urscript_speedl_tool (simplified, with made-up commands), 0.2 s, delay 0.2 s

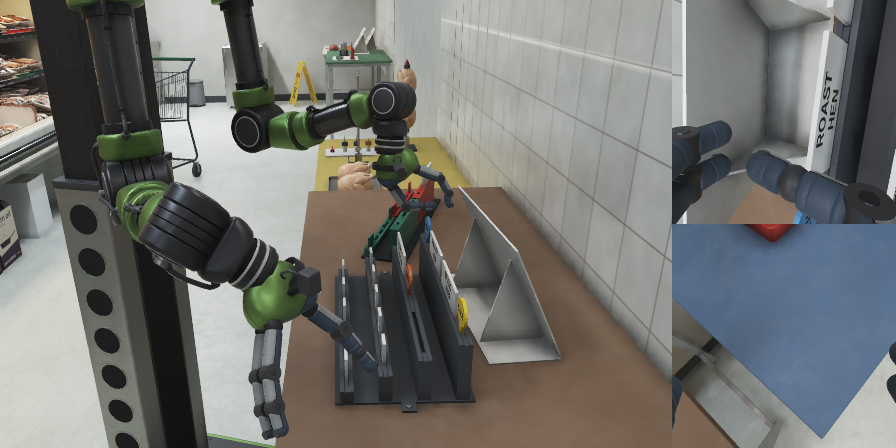R -24 409 537, 42 81 -40, -69 0 -72, 126, tips 0 -75 146, 12 74 147, -12 74 147. L 181 416 1112, 59 79 -16, -80 60 -2, 12, tips 0 -12 133, 12 -41 147, -12 -41 147. Base. Camera 622, -1 37 93, 100 2 0

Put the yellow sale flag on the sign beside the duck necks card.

right: speedl(in_tool([0.000, 0.001, 0.002, 0.00, 0.00, 0.00]), a=5)
right: rq_move(0)
right: set_thumb([0.000, 0.000, 0.000])
right: set_index([0.000, 0.000, 0.000])
right: set_middle([0.000, 0.000, 0.000])
left: speedl(in_tool([0.237, 0.011, 0.029, -0.03, 0.02, -0.09]), a=5)
left: rq_move(232)
left: set_thumb([0.000, 0.000, 0.000])
left: set_index([0.000, 0.000, 0.000])
left: set_middle([0.000, 0.000, 0.000])
set_base([0.000, 0.000, 0.00])
